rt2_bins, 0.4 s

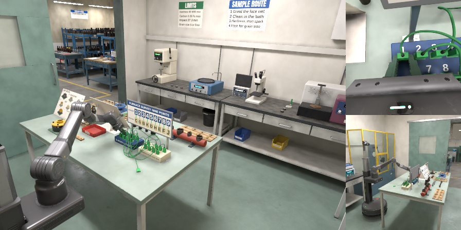R 824 334 77, 57 1 -82, 1 -100 0, 24. Base. Camera -324 -1086 948, 74 57 -36, 62 -78 4

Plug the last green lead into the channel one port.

0 126 128 131 128 128 128 176 128 128 128
